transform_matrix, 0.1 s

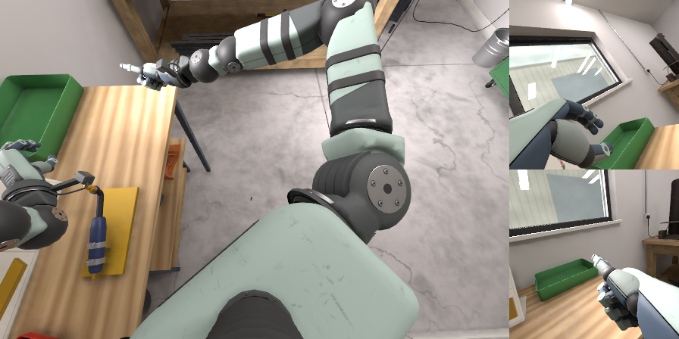R 596 -64 1070, 9 86 -51, 100 -6 7, 0, tips 55 80 67, 19 34 50, 5 31 48, -10 29 45. L 560 180 1083, 73 -19 -66, -68 -25 -69, 21, tips 13 -22 104, 20 -57 105, 6 -56 105, -8 -34 55. Base. Head -40 66. Camera 100 -39 1467, 31 -26 -91, -64 -76 0
right matrix: -0.029 0.995 0.092 0.596 0.514 -0.064 0.855 -0.064 0.857 0.072 -0.510 1.070; gripper: 0.000; thumb: 0.055 0.080 0.067; index: 0.019 0.034 0.050; middle: 0.005 0.031 0.048; ring: -0.010 0.029 0.045
left matrix: 0.033 -0.684 0.729 0.560 -0.950 -0.248 -0.189 0.180 0.310 -0.686 -0.658 1.083; gripper: 0.021; thumb: 0.013 -0.022 0.104; index: 0.020 -0.057 0.105; middle: 0.006 -0.056 0.105; ring: -0.008 -0.034 0.055
base: 0.000 0.000 0.000
head: -0.700 1.148

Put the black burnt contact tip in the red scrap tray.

right matrix: -0.029 0.995 0.092 0.596 0.516 -0.064 0.854 -0.061 0.856 0.072 -0.512 1.070; thumb: 0.054 0.080 0.067; index: 0.020 0.037 0.047; middle: 0.004 0.036 0.045; ring: -0.010 0.031 0.041
left matrix: 0.033 -0.686 0.727 0.560 -0.950 -0.248 -0.190 0.182 0.311 -0.684 -0.659 1.082; gripper: 0.022; thumb: 0.012 -0.022 0.104
base: 0.000 -0.005 -0.010
